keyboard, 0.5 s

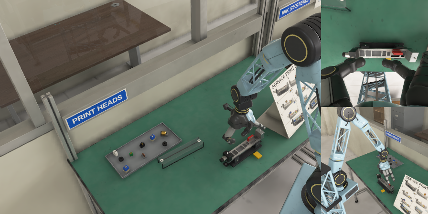R 263 1158 1001, 0 100 -1, 83 0 56, 42, tips 0 -36 160, 30 125 157, 0 29 160, -30 125 156. Base. Camera 1279, -6 68 73, 100 8 0

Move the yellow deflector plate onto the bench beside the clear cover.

> d76 f38 s10 e1 x3 thumb 0 -1 0 middle 0 -1 0 ring 0 -1 0
